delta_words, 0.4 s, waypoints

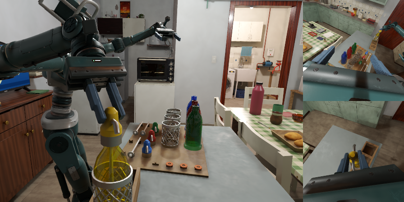R -73 113 361, 41 72 -57, -81 0 -58, 27. L 108 -79 1281, 30 37 -88, -95 0 -32, 110. Base. Camera 421, 1 23 97, 100 -2 0

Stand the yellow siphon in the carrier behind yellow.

R left 21 up 2 near 29 tipnear 1 cw 3 close 11 L away 1
